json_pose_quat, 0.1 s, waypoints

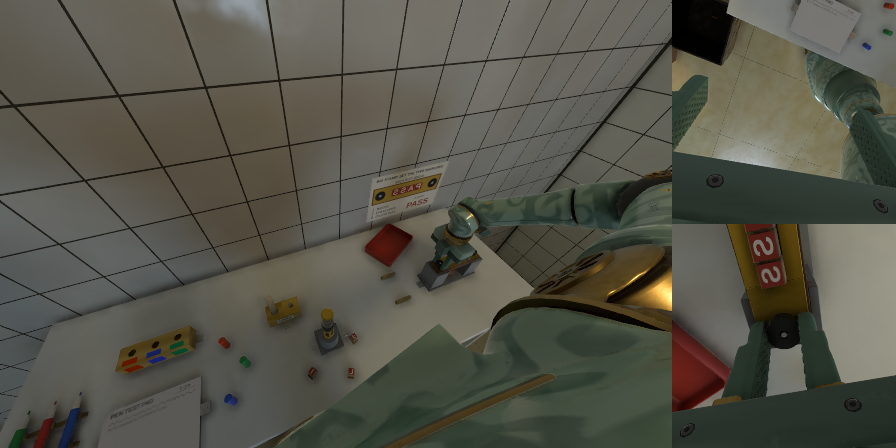R 283 -545 893, 0 -1 -100, -99 14 -1, 23. L 341 457 1450, 0 0 -100, 0 -100 0, 110. Base. Head -31 45. Camera 103 -42 1489, 60 -37 -71, -52 -85 0
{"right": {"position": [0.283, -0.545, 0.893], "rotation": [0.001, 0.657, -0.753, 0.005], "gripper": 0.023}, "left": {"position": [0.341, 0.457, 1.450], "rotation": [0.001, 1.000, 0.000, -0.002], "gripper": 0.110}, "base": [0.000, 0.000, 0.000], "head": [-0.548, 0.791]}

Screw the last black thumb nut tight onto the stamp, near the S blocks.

{"right": {"rotation": [-0.004, 0.256, -0.967, -0.001], "gripper": 0.000}, "left": {"rotation": [0.000, 1.000, 0.000, -0.001]}, "head": [-0.538, 0.792]}
